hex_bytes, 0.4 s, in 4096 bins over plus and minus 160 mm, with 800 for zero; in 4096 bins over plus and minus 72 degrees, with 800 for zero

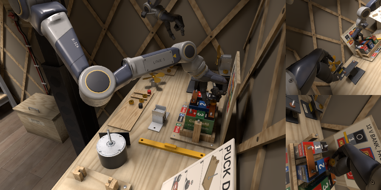R 245 442 578, 12 96 -27, 94 -3 34, 16, tips 15 25 124, 15 68 125, 6 43 74, -10 40 66, -21 39 59. L 167 314 981, 36 85 -37, -59 52 61, 31, tips 15 -15 125, 15 -78 125, 6 -43 74, -10 -41 66, -22 -39 59. Base. Camera 574, -3 57 82, 100 5 0

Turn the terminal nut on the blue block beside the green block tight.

7F57E780C7027F5459D628008008008008008008008008008008008008008008008057FE7FF800800800AF0800800800800800800800800800800800800800800800800800800
